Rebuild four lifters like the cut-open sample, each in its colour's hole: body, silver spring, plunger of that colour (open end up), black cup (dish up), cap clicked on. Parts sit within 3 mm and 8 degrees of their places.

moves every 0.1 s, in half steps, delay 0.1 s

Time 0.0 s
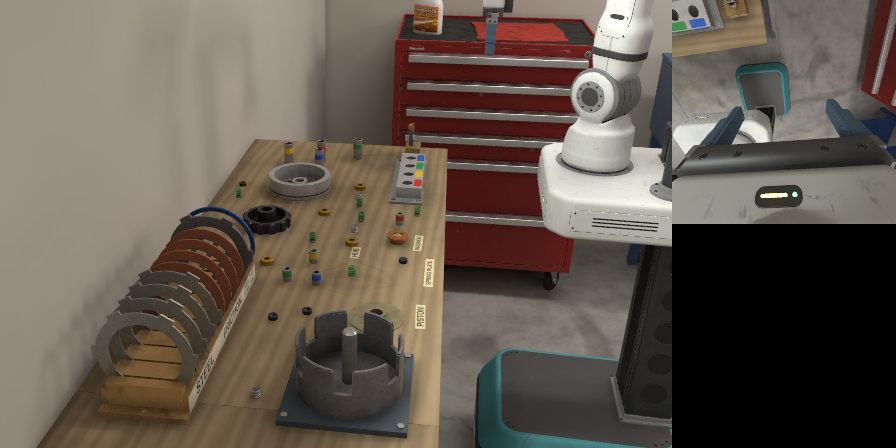C526 R596607702501600500519500598110e651515635

hold
B499500502
B498500508
B495500518
B492500532
B489500544
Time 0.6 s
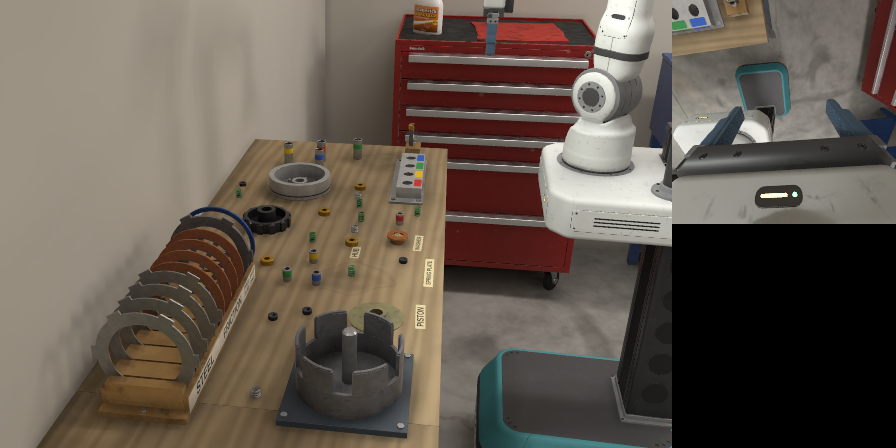C526 R597607702501600500519500598110e652515635

R499500498 B487500556
B485499567
B483499578
B481499589
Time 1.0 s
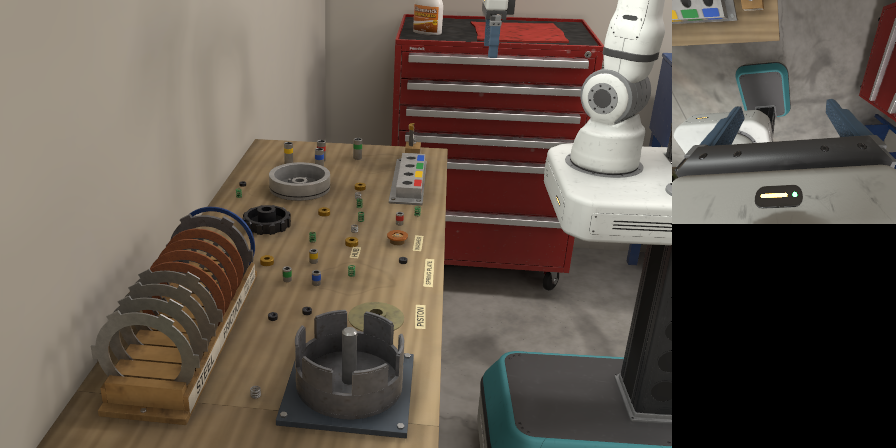C526 R595607694501600500509500600110e657515633

B480498598
R499500498 B478497608
R502500499500498500500 B477497615
B478497621
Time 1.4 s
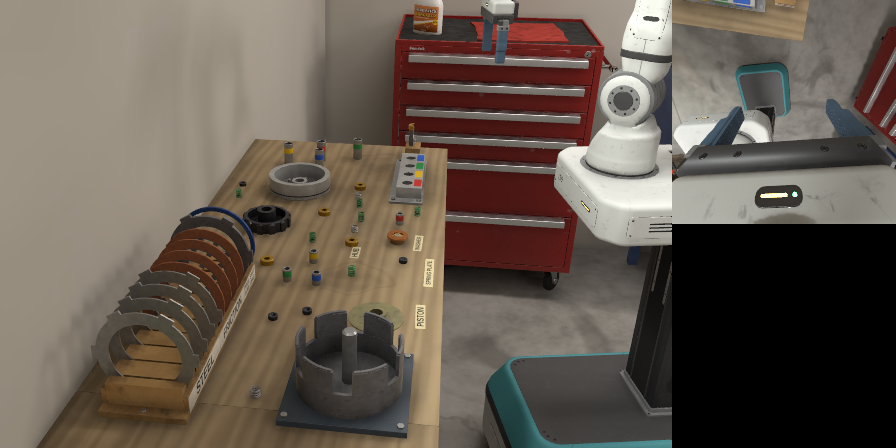C526 R595607681501600500492500600110e666515632

R497500495 B476496626
B473492623
B474495616
B476498613
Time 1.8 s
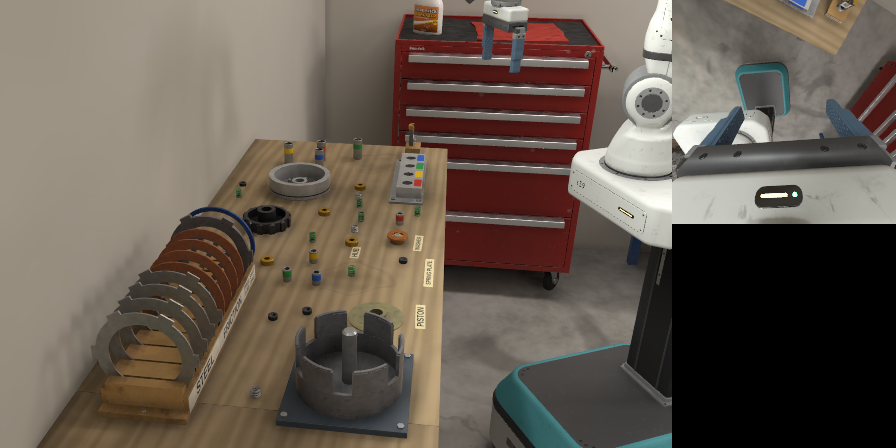C526 R596607662501600500465500594110e677515633

B473493608
R503498517 B474493601
B478499591
B478495587
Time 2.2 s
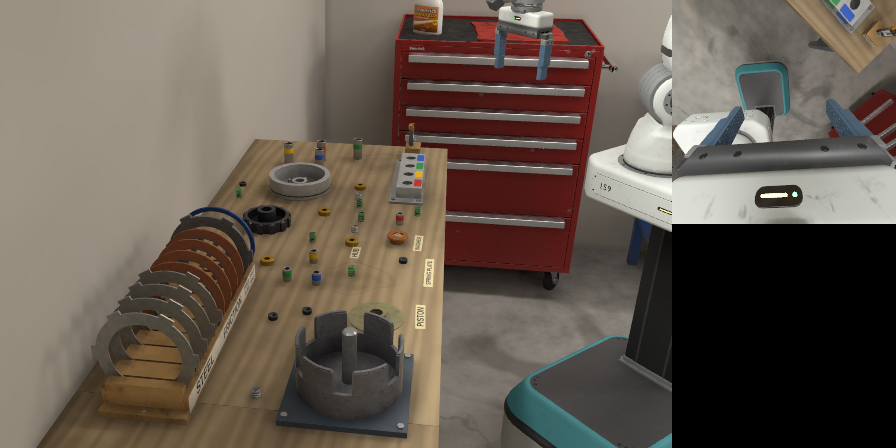C526 R602606643501600499442501581110e688515635

B478492576
R497500515 B483497566
B485495563
R501500502500502500500 B486492550
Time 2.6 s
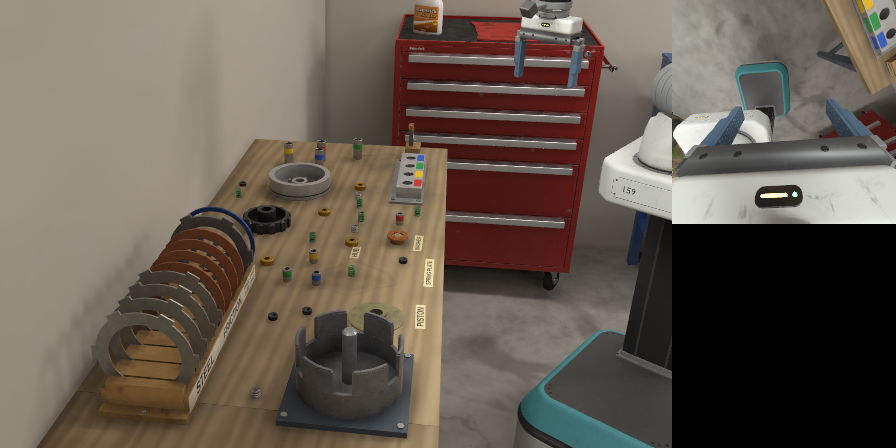C526 R612607626501600500425500566110e698515639

R496500516 B490495542
B492495537
B494493527
B498494519
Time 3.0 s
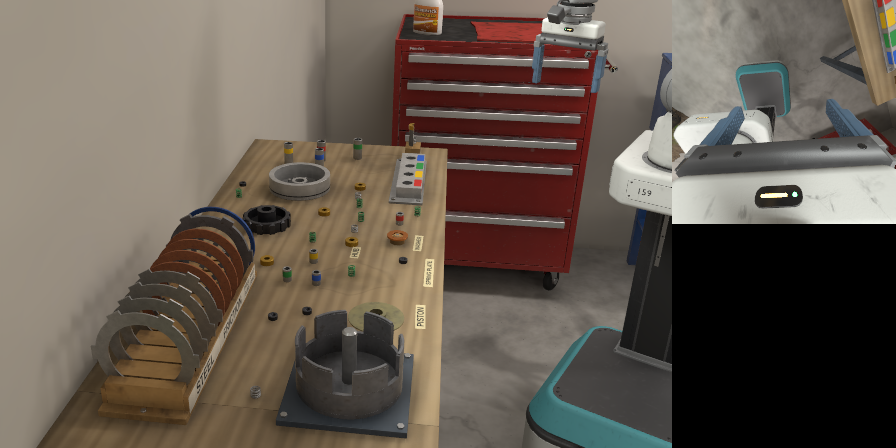C526 R619607619500600501418500558110e702515643

hold
R500500496 B506493505
B512493502
B520493500
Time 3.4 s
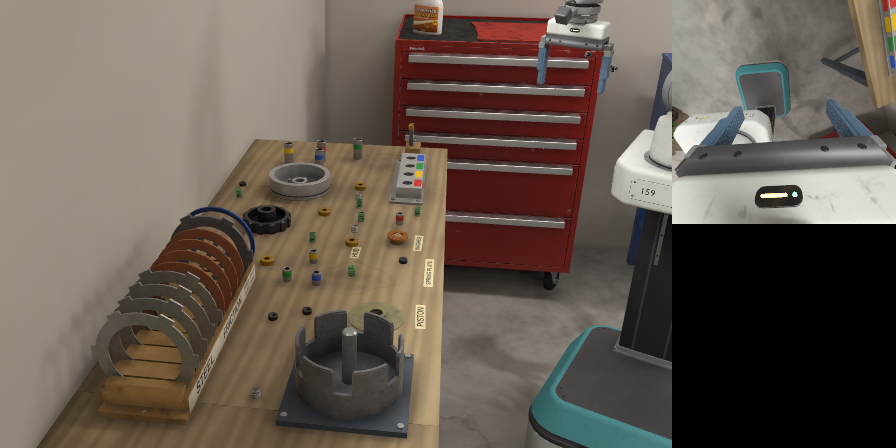C526 R620607619501600500417500555110e703515643

B526494499
B533494502
B539495505
B545496506
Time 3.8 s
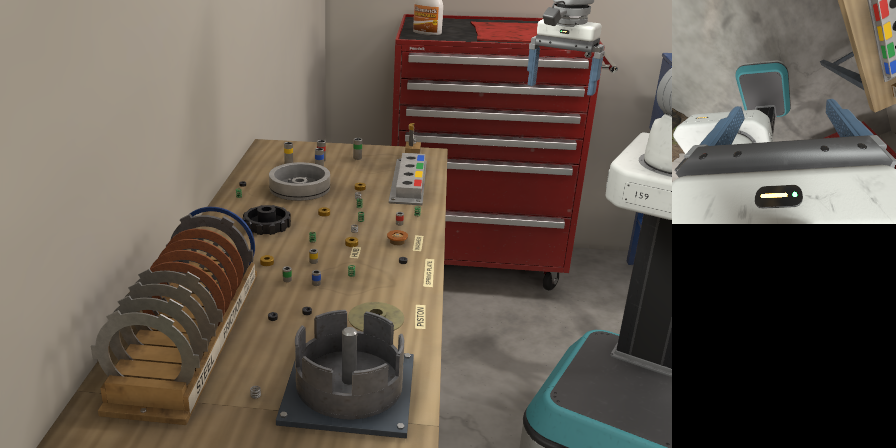C526 R614607614501600500418500558110e697515637

B550497506
B554497503
B557498501
B560498499
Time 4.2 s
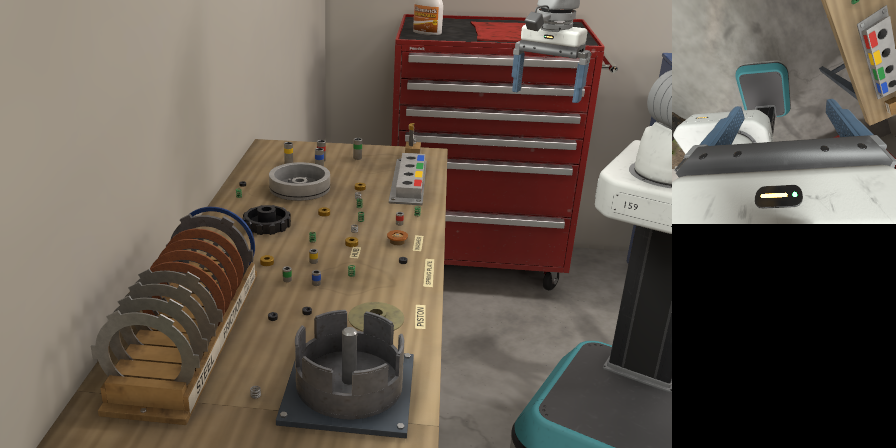C526 R602606601501600500419500559110e686515622

B561498498
B562499496
B562499495
B561499494
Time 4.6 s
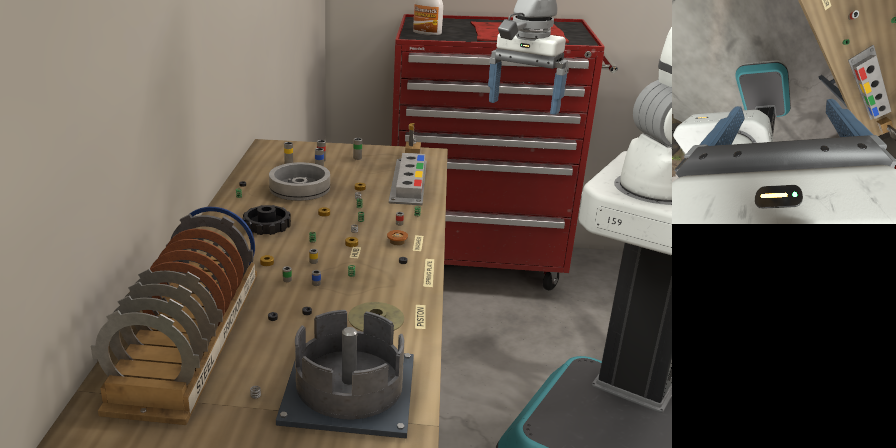C526 R587607584501600500421500561110e672515603

B559499493
B557499493
B554499493
B549499493
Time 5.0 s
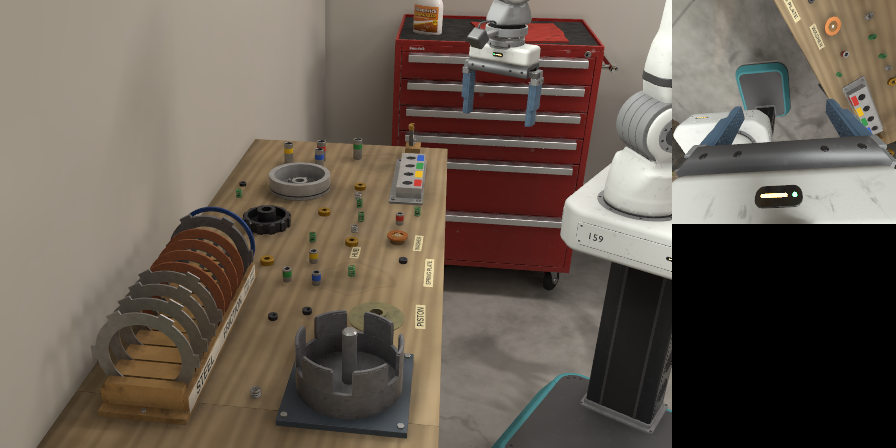C526 R572606567501600500422500563110e657515584

B544499494
B539499496
B533499497
B526499499
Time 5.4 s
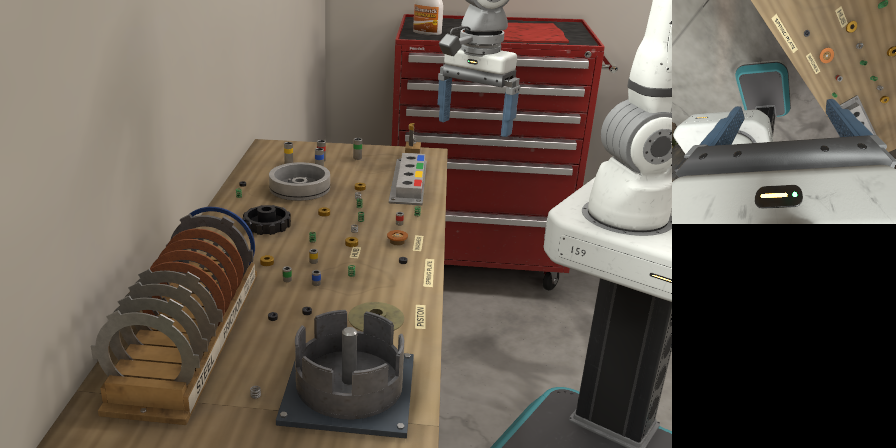C526 R560606555501600500424500565110e645515570

B520499500
B513498501
hold
hold
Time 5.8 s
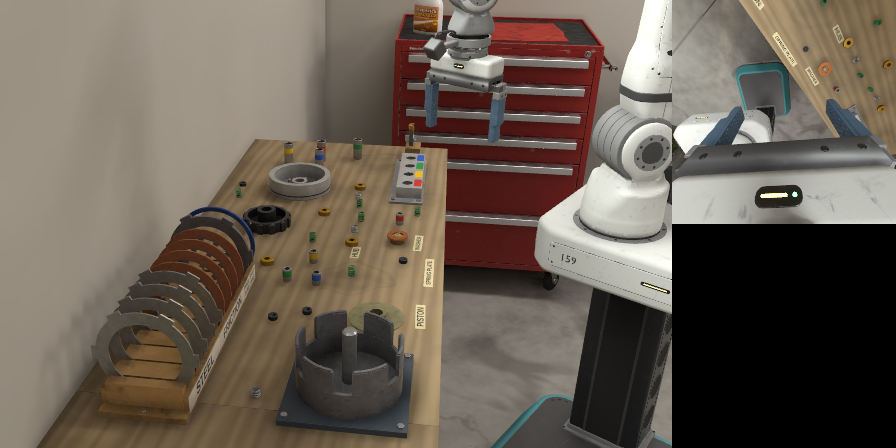C526 R554607549501600500424500565110e640515564

hold
hold
hold
R490508522500510500460 B500500500
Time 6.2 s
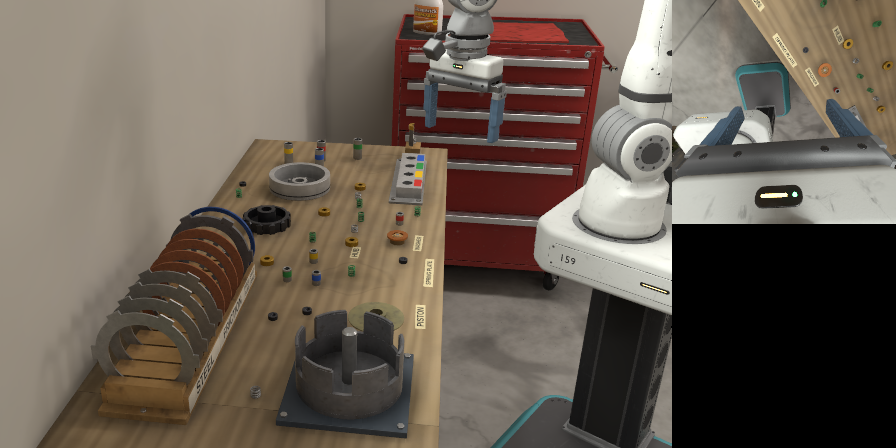C526 R554607549501600500424500565110e640515563

R476516546500518500460
R461526572500524500460
R454532587500524500460
R450534597500524500460
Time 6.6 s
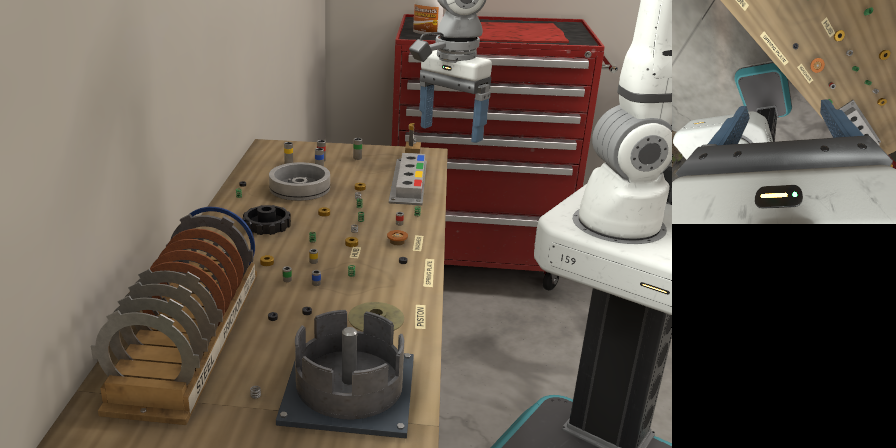C526 R550609557501600500431501572091e635515563

R450534599501524502460
R449534598503524501464
R450536597503524501500
R450536597502524499500
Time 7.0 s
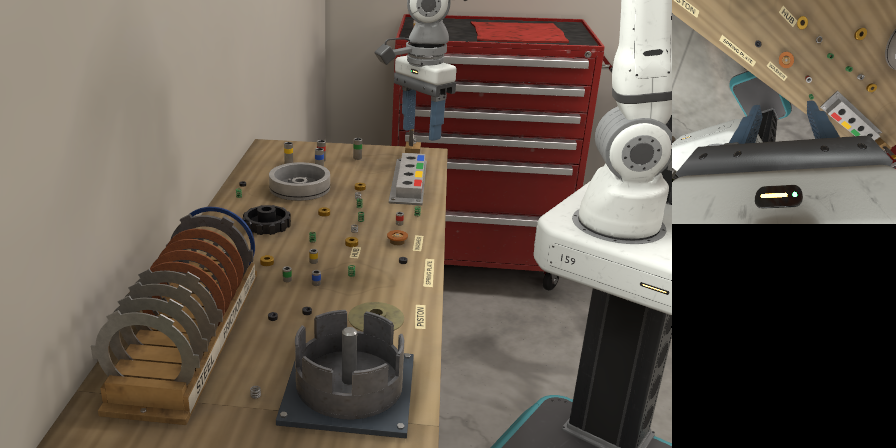C526 R540616576501600500444501583055e622515564

R450536597501526502500
R450534597501526502500
R450534597501524502500
R449536598500524500500
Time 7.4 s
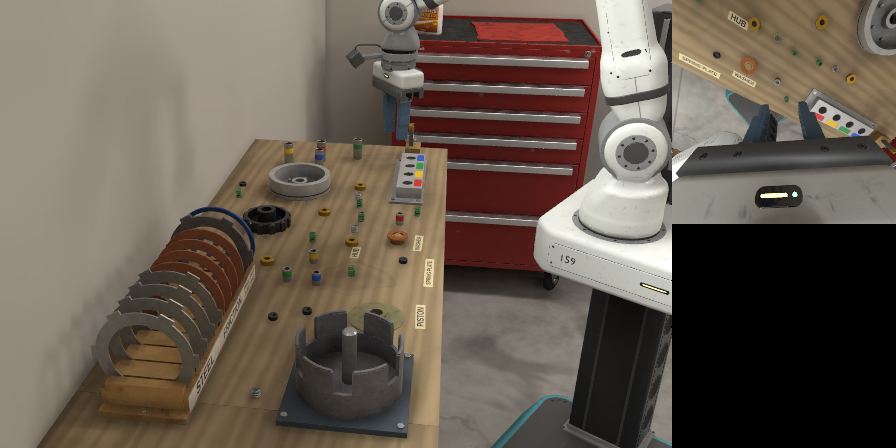C526 R530623595500600500459501591037e607518571

R450536597502524499500
R450534597503524501500
R449534595501524502500
R449534595501524502500
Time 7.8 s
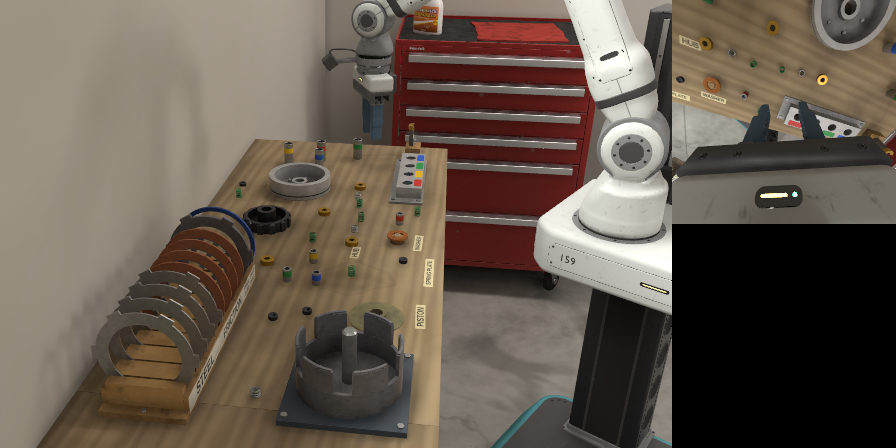C526 R520630614501600500475500597037e593525581

R450536597501524502500
R450534597503524501500
R450534597500524500500
R449534595500524500500
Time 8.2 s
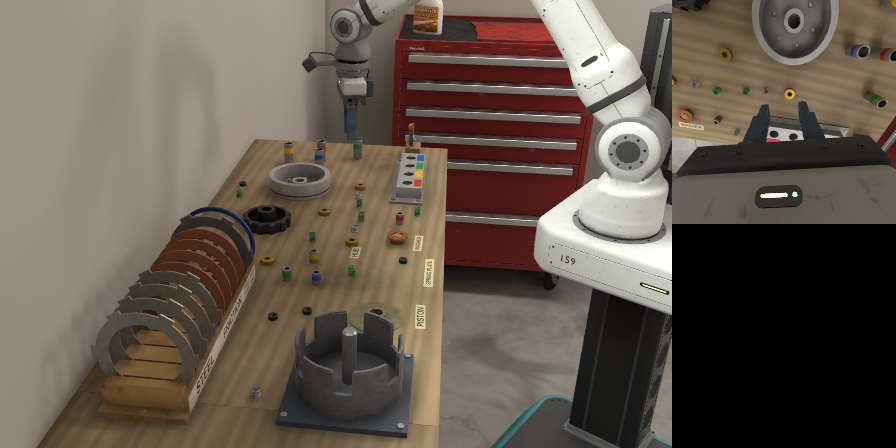C526 R510637633500600500491500600037e581535592

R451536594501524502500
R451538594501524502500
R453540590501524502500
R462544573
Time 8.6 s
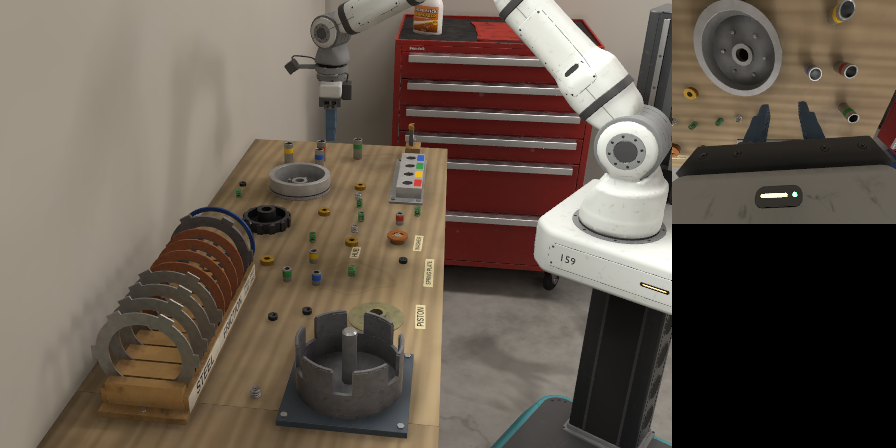C526 R500644652500600500508500600037e570549604

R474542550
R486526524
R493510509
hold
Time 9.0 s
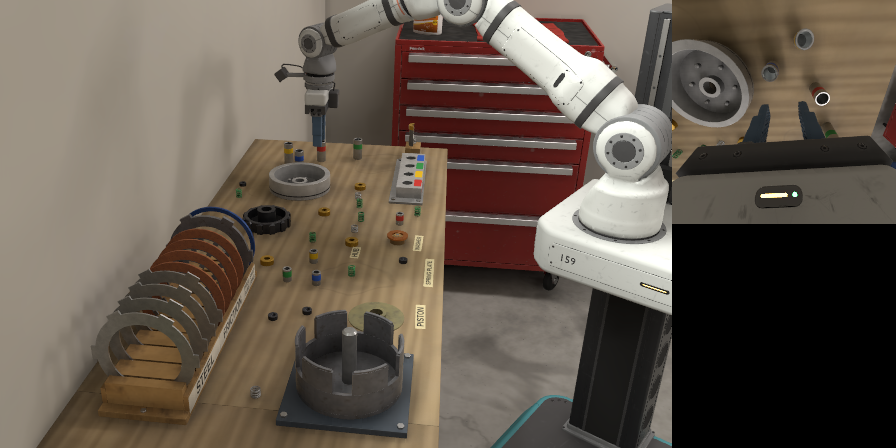C526 R494652663500600499514500599037e564561612

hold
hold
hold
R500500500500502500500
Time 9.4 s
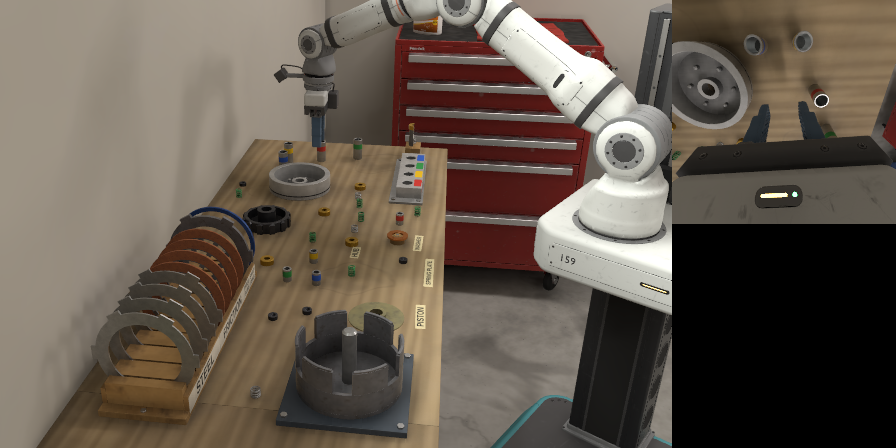C526 R493652663500600500514500599037e564561612

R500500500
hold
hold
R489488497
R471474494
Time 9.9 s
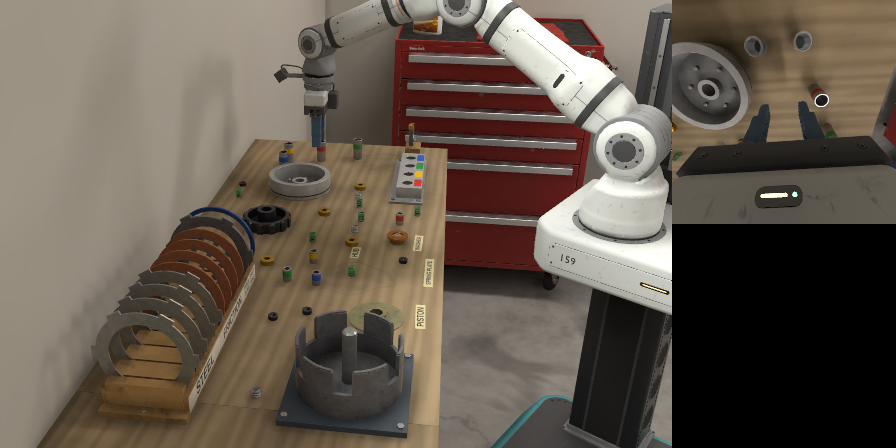C526 R494652663500600500515500599037e564562612

R442474488
R414488484
R411510483
R431526485
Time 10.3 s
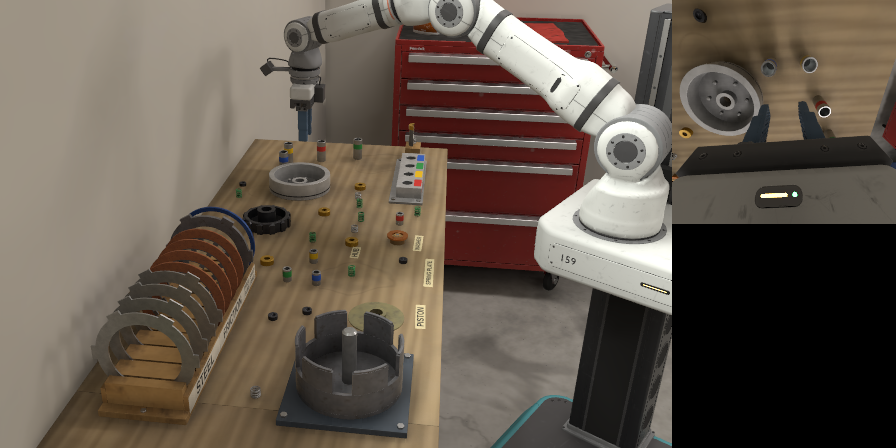C526 R483648661500600500515500599037e559569611

R463524492
hold
hold
hold
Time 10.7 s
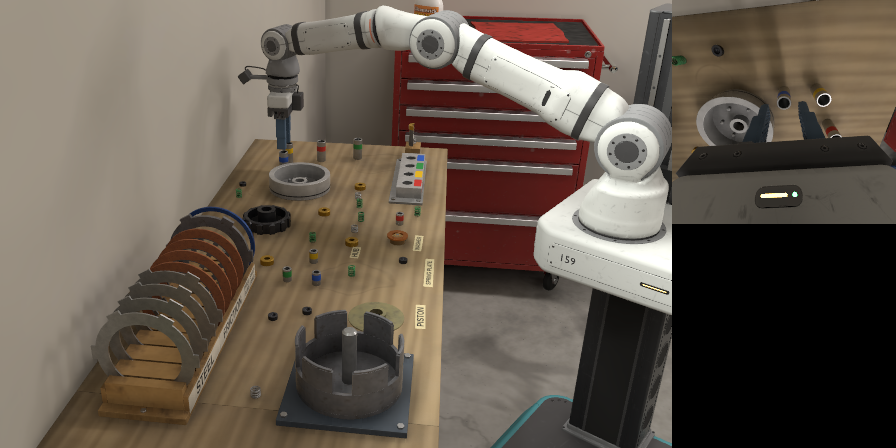C526 R474652659500600500515500599037e552581611

hold
R498520501
R498540501
R500546500
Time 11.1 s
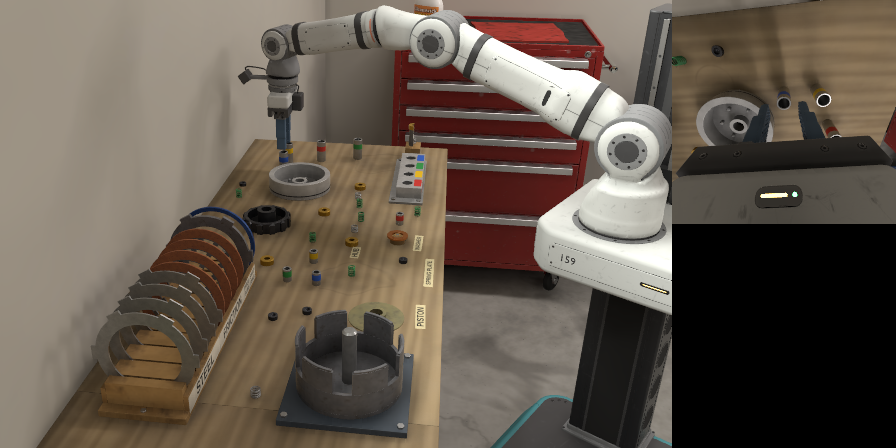C526 R474653659500600500515500599037e552581611

R500532500
R500516500
R500506500
hold
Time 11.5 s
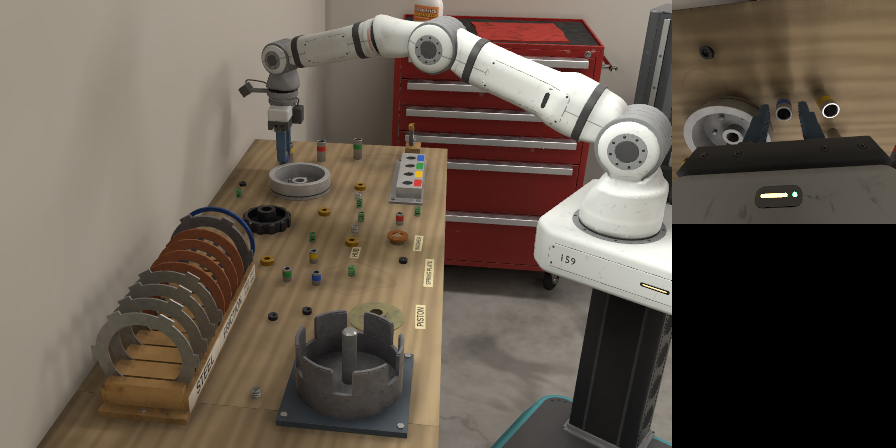C526 R474660659500600500515500599037e552584612

hold
hold
R500500500500500500463
hold
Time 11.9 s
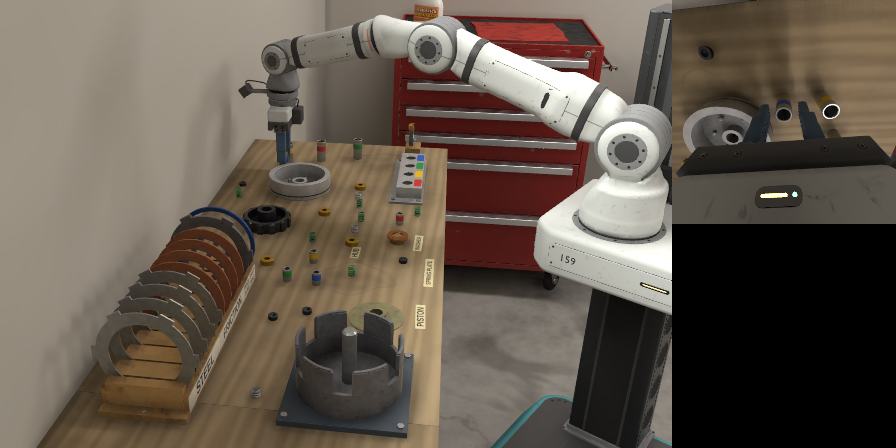C526 R474660659500600500515500599037e552584612

hold
hold
hold
hold
